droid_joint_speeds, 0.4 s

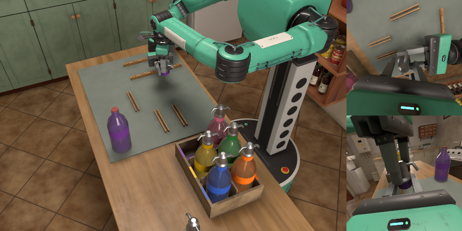R joints 37 47 -56 107 -37 30 -87, 554 -62 183, 20 98 -1, 98 -20 1, 37. L joints 94 10 -93 90 -86 87 49, 552 -66 208, 0 0 -100, -52 -85 0, 50. Torso joints 706. Base. Camera 979 984 1055, -28 -64 -71, -91 42 -2

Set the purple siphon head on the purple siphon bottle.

[0.00, 0.00, 0.00, 0.00, 0.00, 0.00, 0.00, 0.75, 0.00, -0.01, 0.00, -0.01, 0.00, 0.00, 0.00, 1.00, 0.000, 0.000, 0.000, 0.000]
